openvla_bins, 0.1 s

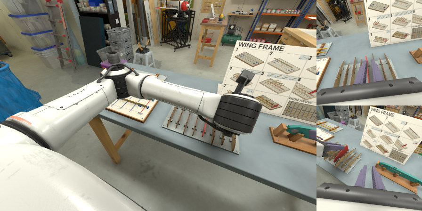R 408 74 292, 2 -1 100, 100 1 -2, 20. L 220 12 458, 32 -1 95, 91 29 -30, 18. Base. Head 28 43. Camera 405, 0 -73 -68

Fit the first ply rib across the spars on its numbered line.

128 128 128 128 128 128 39 131 135 132 128 128 128 35 128 128 128 128 128
